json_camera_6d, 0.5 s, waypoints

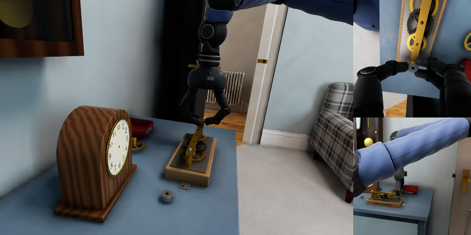R 79 18 652, -7 94 32, -99 -11 10, 12, tips 0 -19 158, 15 15 160, -15 16 160. Base. Camera 299, 7 -95 -32
{"arm": {"position": [0.079, 0.018, 0.652], "rotation": [-0.126, 0.310, -0.942, -0.990, -0.107, 0.097], "gripper": 0.012, "thumb": [0.000, -0.019, 0.158], "index": [0.015, 0.015, 0.160], "middle": [-0.015, 0.016, 0.160]}, "base": [0.000, 0.000, 0.000]}

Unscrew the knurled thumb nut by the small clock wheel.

{"arm": {"position": [0.079, 0.017, 0.653], "rotation": [0.711, 0.274, -0.648, -0.700, 0.182, -0.691], "gripper": 0.000, "thumb": [0.000, -0.014, 0.156], "index": [0.015, 0.011, 0.158], "middle": [-0.015, 0.011, 0.158]}, "base": [0.000, 0.000, 0.000]}
